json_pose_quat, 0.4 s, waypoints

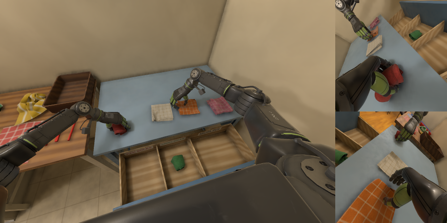R 554 -227 860, -1 -8 -100, 1 100 -8, 52, tips 15 13 124, 21 80 125, 4 80 125, -12 81 121, -27 83 109. L 492 163 836, -1 0 -100, -3 100 0, 51, tips 15 -16 124, 21 -100 126, 4 -65 125, -12 -63 121, -28 -58 110. Base. Head -15 52. Camera 97 -20 1433, 59 -16 -79, -26 -97 0
{"right": {"position": [0.554, -0.227, 0.860], "rotation": [0.004, -0.005, -0.999, 0.038], "gripper": 0.052, "thumb": [0.015, 0.013, 0.124], "index": [0.021, 0.080, 0.125], "middle": [0.004, 0.080, 0.125], "ring": [-0.012, 0.081, 0.121], "little": [-0.027, 0.083, 0.109]}, "left": {"position": [0.492, 0.163, 0.836], "rotation": [0.006, 0.013, -1.000, -0.002], "gripper": 0.051, "thumb": [0.015, -0.016, 0.124], "index": [0.021, -0.100, 0.126], "middle": [0.004, -0.065, 0.125], "ring": [-0.012, -0.063, 0.121], "little": [-0.028, -0.058, 0.110]}, "base": [0.000, 0.000, 0.000], "head": [-0.263, 0.909]}

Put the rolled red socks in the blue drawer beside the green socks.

{"right": {"thumb": [0.015, 0.014, 0.124]}, "left": {"gripper": 0.048, "index": [0.021, -0.104, 0.124], "middle": [0.004, -0.057, 0.125], "ring": [-0.012, -0.057, 0.121], "little": [-0.027, -0.050, 0.110]}, "head": [-0.265, 0.909]}
